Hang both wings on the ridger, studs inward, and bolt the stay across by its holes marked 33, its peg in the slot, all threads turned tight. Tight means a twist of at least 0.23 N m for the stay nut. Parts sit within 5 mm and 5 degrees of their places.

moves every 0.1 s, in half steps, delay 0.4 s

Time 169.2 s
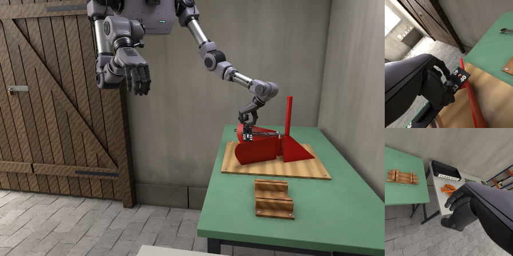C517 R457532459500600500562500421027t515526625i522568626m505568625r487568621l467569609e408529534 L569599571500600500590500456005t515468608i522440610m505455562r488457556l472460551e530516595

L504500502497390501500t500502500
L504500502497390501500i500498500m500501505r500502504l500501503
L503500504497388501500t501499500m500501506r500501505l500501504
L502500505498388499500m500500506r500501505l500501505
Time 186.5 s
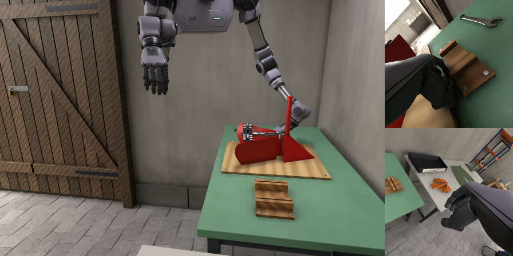C517 R474532459500600500527500404027t515526625i522568626m505568625r487568621l467569609e458529547 L621634594500600500596500471014t516474608i523433610m505457574r489460566l473462559e601524610

Lt500495500i500505500
hold
Li500505500
Li500504500
Lt500498500i500504500
Lt500501500i500501500
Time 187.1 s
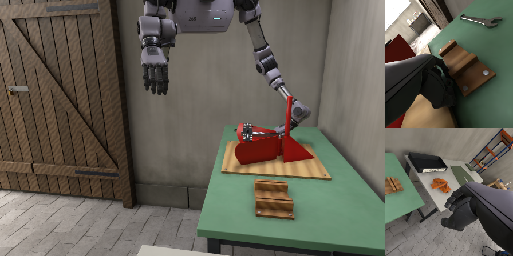C517 R474532459500600500527500404027t515526625i522568626m505568625r487568621l467569609e458529547 L621634594500600500596500471010t516472608i522436609m505457574r489460566l473462559e601524610

Lt500499499i500502499m500500499r500500499l500500499
Lt500496498i500504497m500500497r500500497l500500497
Lt500495498i499505497
Lt500493498i499506498m500500497r500500497l500500498
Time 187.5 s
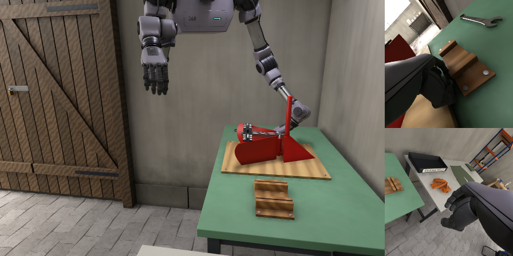C517 R474532459500600500527500404027t515526625i522568626m505568625r487568621l467569609e458529547 L621634594500600500596500471005t516469608i522440609m505457574r489460566l473462559e601524610

Lm500500497r500500497l500500498
Lm500500497l500500498
Lt501494498m500500497r500500497l500500498
Lm500500497l500499498
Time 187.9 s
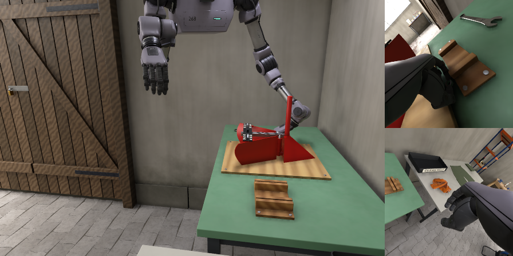C517 R474532459500600500527500404027t515526625i522568626m505568625r487568621l467569609e458529547 L621634594500600500596500471004t515469607i522441609m505457571r489460562l473462556e601524610

Lm500500497r500499497l500499498
L500500500
L500498500m500499498l500499498
L500494500i500506497r500499499
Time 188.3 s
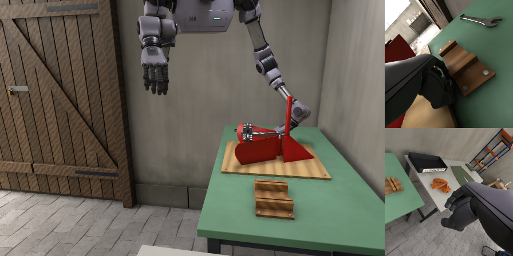C517 R474532459500600500527500404027t515526625i522568626m505568625r487568621l467569609e458529547 L621634594500600500596500471004t515469608i522441609m505457566r489460559l473462554e601524610

L500484500
L500472500
L503460495500494500500t502494498m500499499r500499499l500499499
L506448483499484502500
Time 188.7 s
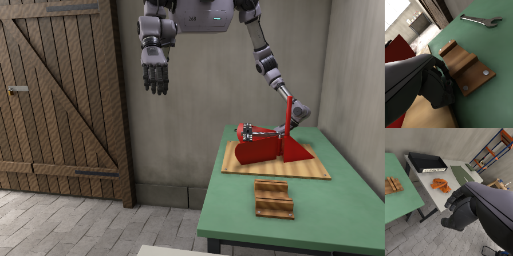C517 R474532459500600500527500404027t515526625i522568626m505568625r487568621l467569609e458529547 L621634594500600500596500471004t515469608i522441609m505456564r488459557l472461552e601524610

L510436465499472502500
L513432451500462500500
L518428435500452500500
L521428430499444502500
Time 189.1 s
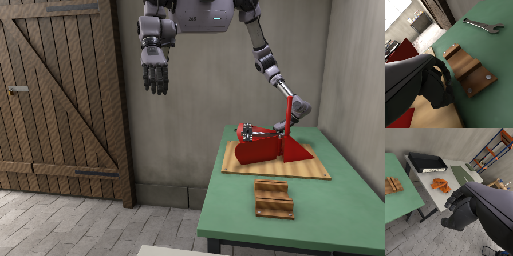C517 R474532459500600500527500404027t515526625i522568626m505568625r487568621l467569609e458529547 L621627593500600500597500474005t516469608i522441609m505455563r488458556l472460551e602522618

L521426424499440502500
L520428425497442501500
L521428424497442501500
L522428426499442502500
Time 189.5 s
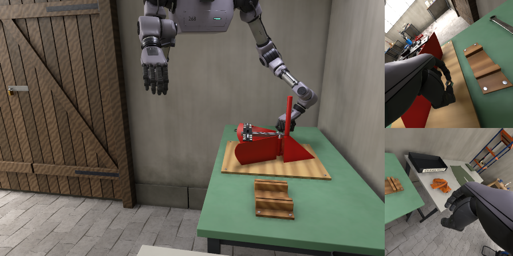C517 R474532459500600500527500404027t515526625i522568626m505568625r487568621l467569609e458529547 L625609579501600501599499511005t516469608i522441609m505455563r488457555l472460550e613512629

L522428426499442502500
L520428425498440499500
L521428424498440499500
L523428425498442499500
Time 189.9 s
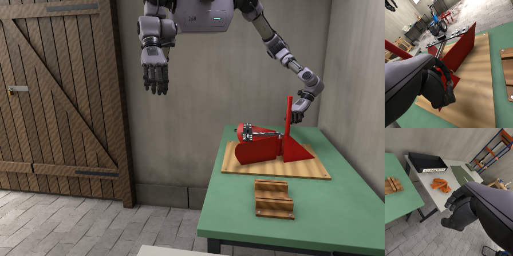C517 R474532459500600500527500404027t515526625i522568626m505568625r487568621l467569609e458529547 L629593563500600501586500551005t516469608i522441609m505455563r488457555l472460550e623501633

L524426423498442499500
L521426424497440501500
L520428423497440501500
L520430425498444499500
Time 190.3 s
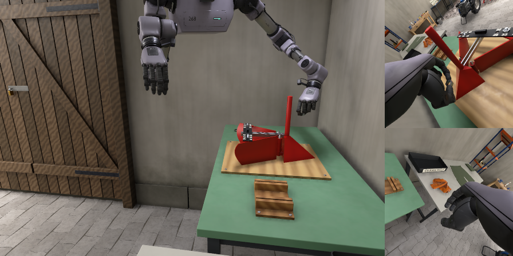C517 R474532459500600500527500404027t515526625i522568626m505568625r487568621l467569609e458529547 L634578547500600501556499583005t516469608i522441609m505455563r488457555l472460550e631491634

L519436434499448497500
L518446444499454497500
L512464461498470499500
L510478476498482499500
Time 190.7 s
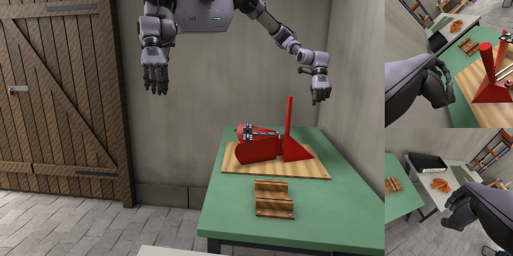C517 R474532459500600500527500404027t515526625i522568626m505568625r487568621l467569609e458529547 L637564533499600500521500598005t516469608i522441609m505455563r488457555l472460550e632491633

L505490489
hold
L500500500
hold
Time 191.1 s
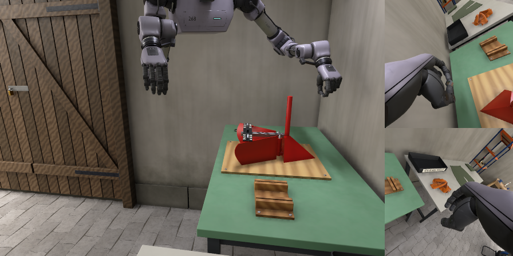C517 R474532459500600500527500404027t515526625i522568626m505568625r487568621l467569609e458529547 L641553522499600500492500600005t516469608i522441609m505455563r488457555l472460550e628499628

L500500500500498500500 B500499500
B497493497
B491482492
B485469487
B480458483
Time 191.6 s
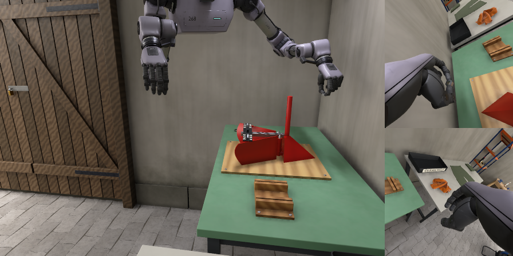C517 R474532459500600500527500404027t515526625i522568626m505568625r487568621l467569609e458529547 L641553521500600499490501600005t516469608i522441609m505455563r488457555l472460550e628500627

B476450480
B475447479
B475446479
B477450480
